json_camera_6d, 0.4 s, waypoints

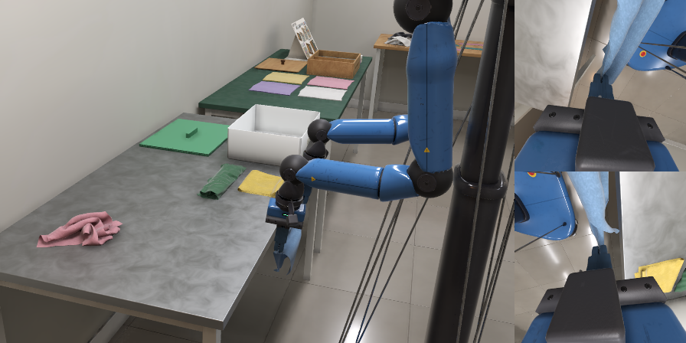R 147 84 1734, -18 91 38, -94 -27 20, 2. L 58 193 1462, -15 88 44, 98 19 -4, 2. Base. Camera 1612, 4 -92 -38
{"right": {"position": [0.147, 0.084, 1.734], "rotation": [-0.285, 0.325, -0.902, -0.942, -0.269, 0.201], "gripper": 0.002}, "left": {"position": [0.058, 0.193, 1.462], "rotation": [0.123, -0.429, 0.895, 0.981, 0.191, -0.043], "gripper": 0.002}, "base": [0.000, 0.000, 0.000]}

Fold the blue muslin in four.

{"right": {"position": [0.116, 0.088, 1.742], "rotation": [-0.286, 0.325, -0.901, -0.945, -0.251, 0.209], "gripper": 0.006}, "left": {"position": [0.027, 0.197, 1.470], "rotation": [0.122, -0.421, 0.899, 0.982, 0.184, -0.047], "gripper": 0.000}, "base": [0.000, 0.000, 0.000]}
